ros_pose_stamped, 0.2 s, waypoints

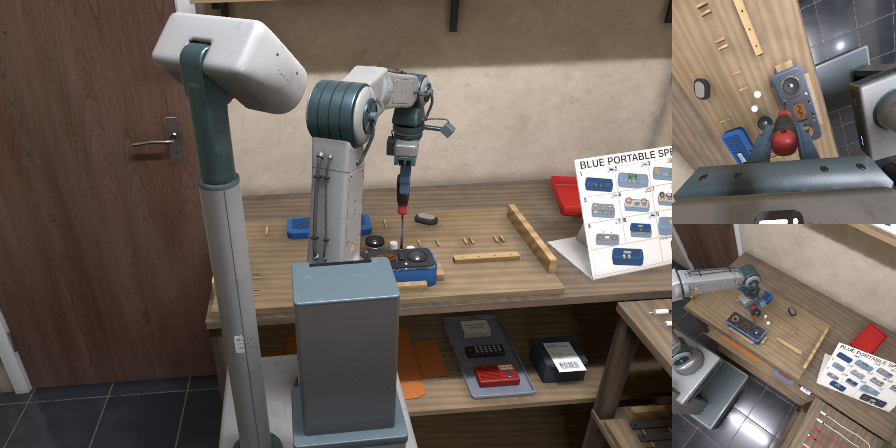R 417 -202 259, 1 2 -100, -96 29 -1, 31. Base. Camera -734 58 820, 87 -7 -49, -10 -99 -2
pose: {position: {x: 0.4168, y: -0.2022, z: 0.2592}, orientation: {x: -0.595, y: 0.804, z: 0.002, w: 0.010}}
gripper: {position: 0.0309}
base: {forward: 0.0000, left: 0.0000, turn_left: 0.000}

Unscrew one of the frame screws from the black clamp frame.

pose: {position: {x: 0.4178, y: -0.2023, z: 0.2551}, orientation: {x: -0.781, y: 0.624, z: 0.003, w: 0.006}}
gripper: {position: 0.0000}
